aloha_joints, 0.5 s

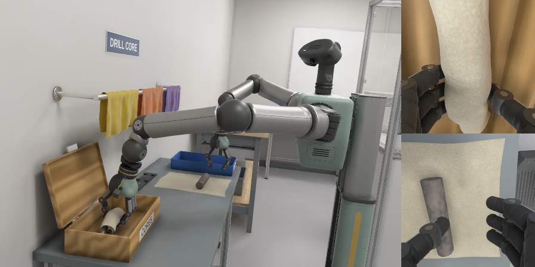R joints 112 36 -116 116 -71 10 -14, 475 -172 97, 0 0 -100, -100 -2 0, 44, tips 0 -32 145, 23 30 147, 0 30 147, -23 30 146. L joints 98 46 -116 59 -61 11 -68, 692 469 55, 25 1 -97, 96 10 25, 35, tips 0 28 145, 23 -25 149, 0 -24 148, -23 -20 146. Torso joints 697. Base. Camera 209 1459 534, 21 -96 -17, -97 -23 7
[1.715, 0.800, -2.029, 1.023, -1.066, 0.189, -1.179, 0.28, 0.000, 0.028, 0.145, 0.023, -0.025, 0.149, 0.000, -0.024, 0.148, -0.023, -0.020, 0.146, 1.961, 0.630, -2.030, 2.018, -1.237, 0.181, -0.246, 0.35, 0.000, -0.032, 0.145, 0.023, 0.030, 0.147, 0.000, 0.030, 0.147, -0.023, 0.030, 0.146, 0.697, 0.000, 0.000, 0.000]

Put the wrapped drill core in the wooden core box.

[1.653, 0.628, -2.116, 0.747, -1.194, 0.387, -1.281, 0.16, 0.000, -0.008, 0.129, 0.023, -0.003, 0.140, 0.000, -0.003, 0.140, -0.023, -0.003, 0.140, 1.962, 0.629, -2.030, 2.018, -1.237, 0.182, -0.245, 0.35, 0.000, -0.032, 0.145, 0.023, 0.030, 0.146, 0.000, 0.030, 0.146, -0.023, 0.030, 0.146, 0.696, 0.000, 0.000, 0.000]
